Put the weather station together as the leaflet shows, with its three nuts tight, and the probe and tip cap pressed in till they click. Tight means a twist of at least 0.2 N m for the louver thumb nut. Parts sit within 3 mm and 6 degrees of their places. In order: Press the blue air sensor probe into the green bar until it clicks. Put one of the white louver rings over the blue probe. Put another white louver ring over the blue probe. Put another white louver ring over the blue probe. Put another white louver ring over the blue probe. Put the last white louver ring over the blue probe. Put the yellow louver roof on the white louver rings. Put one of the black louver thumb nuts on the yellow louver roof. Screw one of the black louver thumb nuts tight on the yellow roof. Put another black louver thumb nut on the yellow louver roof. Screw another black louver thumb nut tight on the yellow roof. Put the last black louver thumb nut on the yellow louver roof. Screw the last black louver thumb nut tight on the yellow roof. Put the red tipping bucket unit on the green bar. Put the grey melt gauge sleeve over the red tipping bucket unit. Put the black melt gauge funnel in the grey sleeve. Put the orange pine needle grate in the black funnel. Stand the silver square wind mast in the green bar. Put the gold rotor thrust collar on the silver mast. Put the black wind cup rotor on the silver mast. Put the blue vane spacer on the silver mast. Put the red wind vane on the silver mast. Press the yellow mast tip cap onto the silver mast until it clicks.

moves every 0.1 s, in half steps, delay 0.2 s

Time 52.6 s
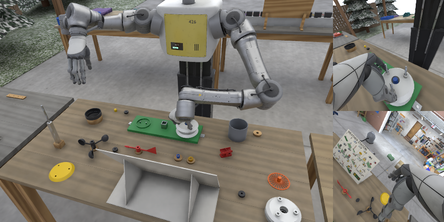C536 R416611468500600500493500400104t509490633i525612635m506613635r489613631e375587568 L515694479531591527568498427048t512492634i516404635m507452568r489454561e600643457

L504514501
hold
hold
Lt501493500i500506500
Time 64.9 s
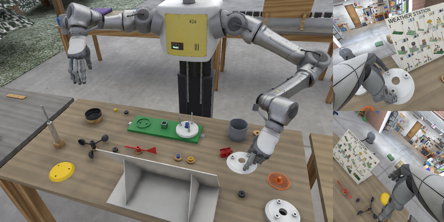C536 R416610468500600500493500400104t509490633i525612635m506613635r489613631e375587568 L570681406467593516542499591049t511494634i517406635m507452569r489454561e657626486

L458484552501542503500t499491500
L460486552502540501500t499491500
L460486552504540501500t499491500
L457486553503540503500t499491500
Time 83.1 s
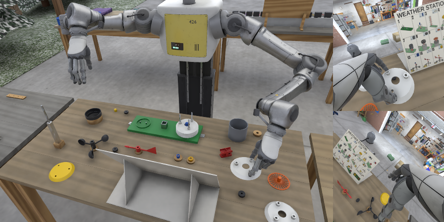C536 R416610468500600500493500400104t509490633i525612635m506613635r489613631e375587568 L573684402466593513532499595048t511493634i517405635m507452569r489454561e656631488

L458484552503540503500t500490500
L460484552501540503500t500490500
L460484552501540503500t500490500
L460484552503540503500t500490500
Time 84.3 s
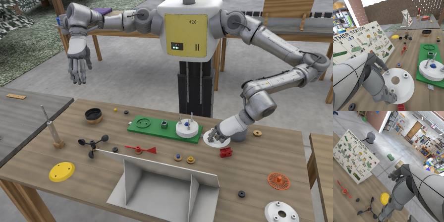C536 R416610468500600500493500400104t509490633i525612635m506613635r489613631e375587568 L548676435487592538593498537048t511493634i517405635m507452569r489454561e649624476

L457486553502540501500t500490500
L457486553502540501500t500490500
L457484553504540501500t500490500
L457484553504540499500t500490500
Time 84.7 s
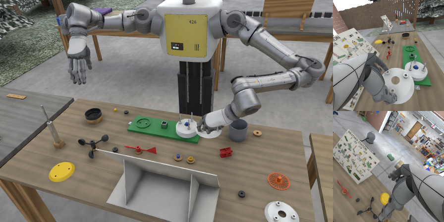C536 R416611468500600500493500400104t509490633i525612635m506613635r489613631e375587568 L539673446498591541600498509048t511493634i517405635m507452569r489454561e642626470

L459486554503540499500t500490500
L459488556503538499500t500490500
L459488556502538501500t500490500
L459490556503540499500t500490500
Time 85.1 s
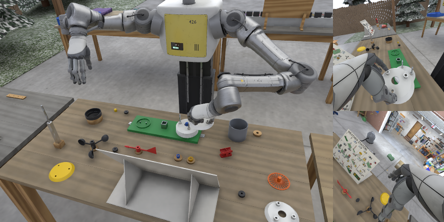C536 R416611468500600500493500400104t509490633i525612635m506613635r489613631e375587568 L531671458510590542598498480048t511493634i517405635m507452569r489454561e630629462

L459492554503540499500t500490500
L459496554503538499500t500490500
L459498554502536501500t500490500
L465506550500534500500t500490500
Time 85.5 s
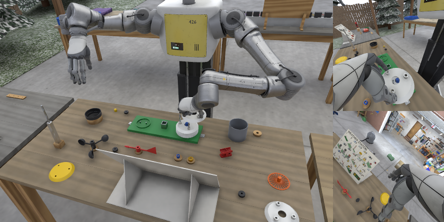C536 R416611468500600500493500400104t509490633i525612635m506613635r489613631e375587568 L522669469523590538588498453048t511493634i517405635m507452569r489454561e616631456

L472514539501530498500t500490500
L484522524501520498500t500490500
L494526513500512500500t500490500
L502528507t500490500
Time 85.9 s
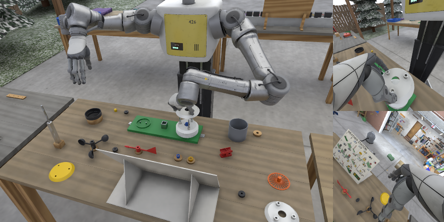C536 R416611468500600500493500400104t509490633i525612635m506613635r489613631e375587568 L515670478532589532573498432048t511493634i517405635m507452569r489454561e601634453

L503524503499502502500t500490500
L504514501t500490500
Lt500490500
Lt500490500
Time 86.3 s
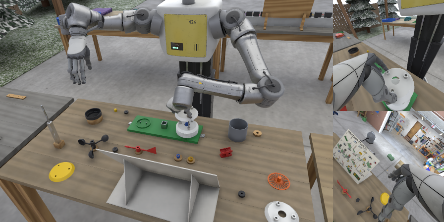C536 R416611468500600500493500400104t509490633i525612635m506613635r489613631e375587568 L514676480534589530569498428048t511493634i517405635m507452569r489454561e598637453

Lt500490500
Lt500490500
Lt500490500
Lt500490500
L504498501t500490500
Lt500490500
Lt500490500
Lt500490500
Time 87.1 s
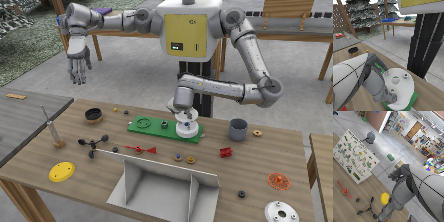C536 R416611468500600500493500400104t509490633i525612635m506613635r489613631e375587568 L514677480534589530569498428048t511493634i517405635m507452569r489454561e599637454

Lt500490500
L504500501499500502500t500490500
L506504502496498505500t500490500
L506508502494498506500t500490500
L506512502496498505500t500490500
L506514502497500503500t500490500
L504514501t500490500
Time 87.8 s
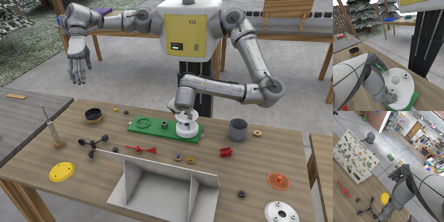C536 R416611468500600500493500400104t509490633i525612635m506613635r489613631e375587568 L514678480531591528570498429048t511493634i517405635m507452569r489454561e601638454

L502514501t500490500
L502516501t500490500
L502516501t500490500
L503514503t500490500
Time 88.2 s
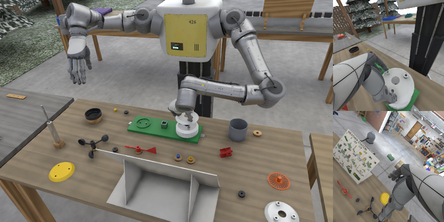C536 R416611468500600500493500400104t509490633i525612635m506613635r489613631e375587568 L515681480530591527570498429048t511493634i517405635m507452569r489454561e601639455

L503516503t500490500
L502522501t500490500
L502528501t501490500
L502528501
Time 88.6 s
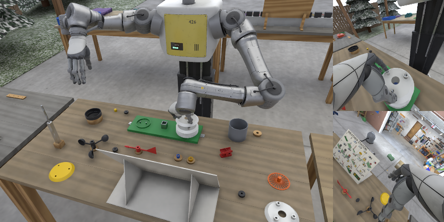C536 R416611468500600500493500400104t509490633i525612635m506613635r489613631e375587568 L515685480530591527570498429049t511493634i517406635m507452569r489454561e601641457

L504522501
L504516501
L504510501
hold
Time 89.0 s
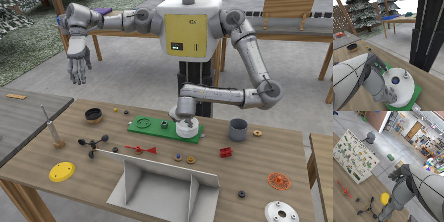C536 R416611468500600500493500400104t509490633i525612635m506613635r489613631e375587568 L515690480530591527570498429048t511493634i517406635m507452569r489454561e601644458

hold
Lt500493500i500507500
Lt500498500i500502500
Lt500501500i500499500
hold
Lt500501500
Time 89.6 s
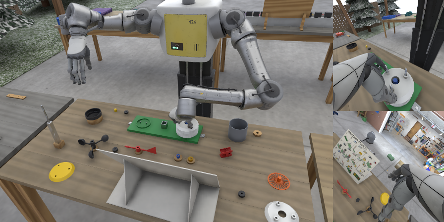C536 R416611468500600500493500400104t509490633i525612635m506613635r489613631e375587568 L515692480530592527570498429050t511494634i517404635m507452569r489454561e601644458

Lt500501500i500499500
Lt499504500i500497500
Lt499508500i500493500m500501503r500501503
Lt499508500i500492500m500501506r500501506
Lt500503500i500496500m500501508r500502507
L499496502m500500507r500501506
L497482497i499502500m500500505r500501504
L492468491t500499500
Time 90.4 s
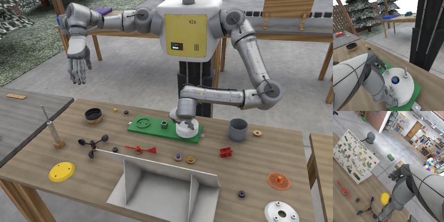C536 R416611468500600500493500400104t509490633i525612635m506613635r489613631e375587568 L515692480530592527570498429062t510503634i517395635m507453575r489455567e601644458

L487452487i500501500r500500501
L483442486r500500501
L484442484
L488450486
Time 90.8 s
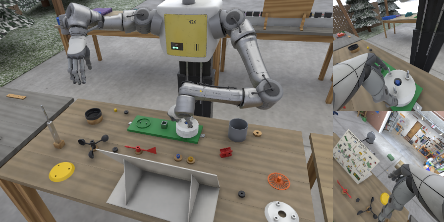C536 R416611468500600500493500400104t509490633i525612635m506613635r489613631e375587568 L513686478530592527570498429060t510501634i516397635m507453580r489456571e599641456

L494462487502494501500t500502500i500498500
L498472487502488501500
L512480475500480500500t500501500
L525484462498472499500
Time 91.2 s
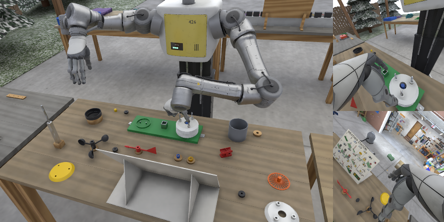C536 R415611468500600500493500400104t509490633i525612635m506613635r489613631e375587568 L510676475529592527571498430060t510501634i516397635m507453580r489456571e597636453

L536492455499466502500e560486509
L539498450499462502500
L544504447499460502500
L546506450498462499500
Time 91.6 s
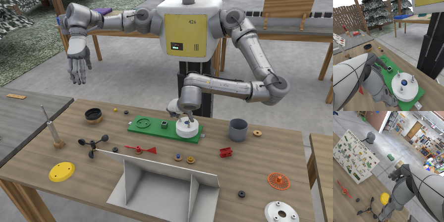C536 R416611468500600500493500400104t509490633i525612635m506613635r489613631e375587568 L513672468524592532583498444062t510502634i516395635m507453580r489456571e606633454

L545508452498462499500
L545508452497462501500
L545510452497462501500
L547512452498460499500
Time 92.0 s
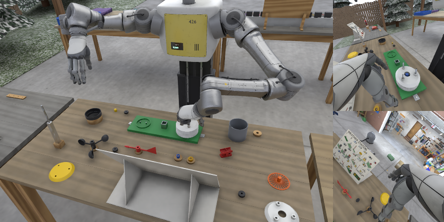C536 R416611468500600500493500400104t509490633i525612635m506613635r489613631e375587568 L522674457514592537595498470062t510502634i516395635m507453580r489456571e620632458

L547512452500460500500
L546512454497462501500
L545512453497462501500
L544512455498462499500
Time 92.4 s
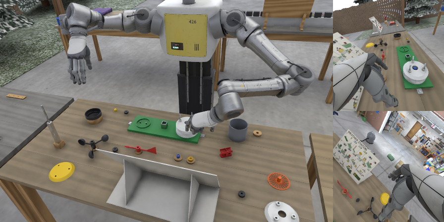C536 R416611468500600500493500400104t509490633i525612635m506613635r489613631e375587568 L531676446502592539600498499062t510502634i516395635m507453580r489456571e632631465

L546512454498460499500
L546512456498460499500
L546512456498462499500
L544512455498462499500
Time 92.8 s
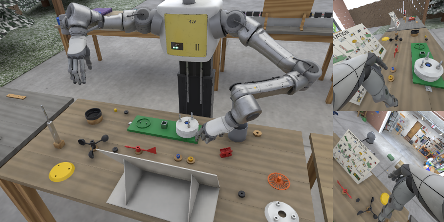C536 R416611468500600500493500400104t509490633i525612635m506613635r489613631e375587568 L540679436491593537596498527062t510502634i516395635m507453580r489456571e642629471

L544512455498462499500
L544512455498460499500
L544512455498460499500
L544514455498460499500
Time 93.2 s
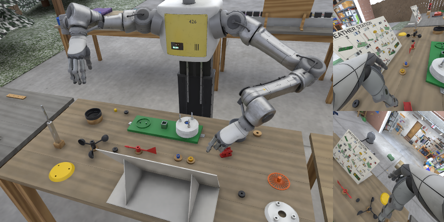C536 R416610468500600500493500400104t509490633i525612635m506613635r489613631e375587568 L549682426482593533585498553062t510502634i516395635m507453580r489456571e648628477

L544512455498462499500
L544512455499462497500
L544512455499460497500
L543514457498460499500
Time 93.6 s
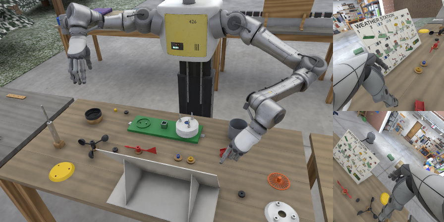C536 R416610468500600500493500400104t509490633i525612635m506613635r489613631e375587568 L557684415473593526567498575062t510502634i516395635m507453580r489456571e652629482

L543512457498460499500
L541512457499462497500
L541514457499462497500
L541514457499460497500
